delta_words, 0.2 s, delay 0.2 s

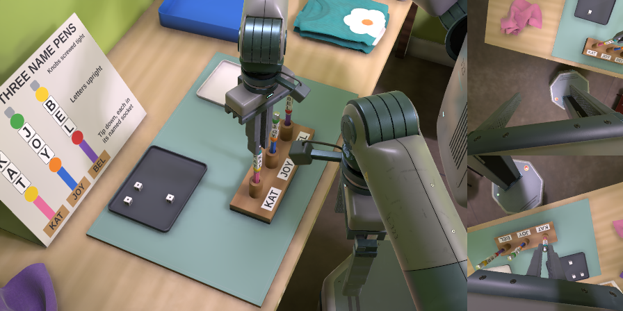R 47 903 780, 0 100 0, -75 0 -66, 13. L 165 766 466, 0 100 0, 3 0 100, 128. Base. Camera 1098, 0 77 64, 100 0 0

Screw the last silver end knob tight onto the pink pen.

R right 0 tipaway 0 close 10 L right 0 B500500500
